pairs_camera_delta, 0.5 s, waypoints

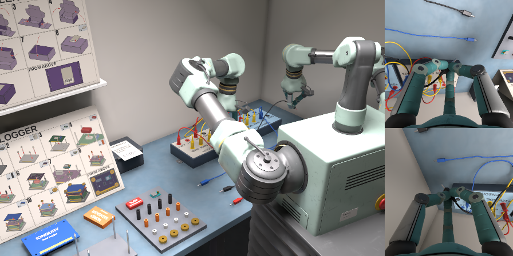R 397 -98 1723, 14 68 72, -99 13 6, 3, tips 0 -5 143, 11 3 146, -11 3 146. L 100 16 1523, -11 92 38, -24 35 -91, 5, tips 0 7 143, 11 -4 144, -12 -3 145. Base. Camera 910, 0 -87 -49

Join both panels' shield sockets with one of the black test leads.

R: position x=-118 y=-56 z=+60 rotation rx=+3.4 ry=+6.9 rz=+40.6 grip=-3 thumb thumb_x=+0 thumb_y=+3 thumb_z=-3 index index_x=-17 index_y=-6 index_z=-10 middle middle_x=+18 middle_y=-5 middle_z=-10 | L: position x=-15 y=-92 z=+125 rotation rx=+29.0 ry=-6.9 rz=-13.0 grip=-5 thumb thumb_x=+0 thumb_y=+0 thumb_z=+0 index index_x=-17 index_y=+1 index_z=-9 middle middle_x=+20 middle_y=+3 middle_z=-11
